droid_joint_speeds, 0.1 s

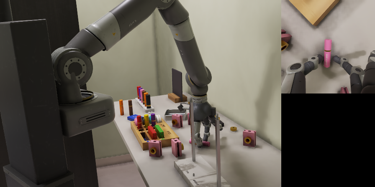R joints 17 52 10 103 -24 27 -15, 602 -80 26, 6 1 -100, 97 21 6, 31, tips 0 -28 176, 30 122 160, 0 26 178, -30 121 160. Torso joints 825. Base. Camera -485 -940 593, 64 73 -24, 73 -67 -8

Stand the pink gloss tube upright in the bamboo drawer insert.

[-0.22, -0.04, -0.16, 0.06, -0.02, -0.08, 0.19, 0.80, 0.000, 0.000, 0.000, 0.000, 0.000, 0.000, 0.000, 0.000, 0.000, 0.000, 0.000, 0.000, 0.000, 0.000, 0.000, 0.00]
